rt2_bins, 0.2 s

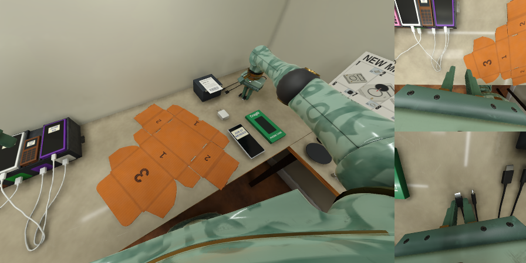R 648 -436 772, 0 0 -100, 87 49 0, 15. L 410 331 1035, 1 0 -100, 0 -100 0, 25. Base. Camera 175 -19 1265, 54 -16 -83, -28 -96 0

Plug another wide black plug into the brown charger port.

0 128 128 131 128 128 128 237 128 128 128 128 128 128 198 128 128 128
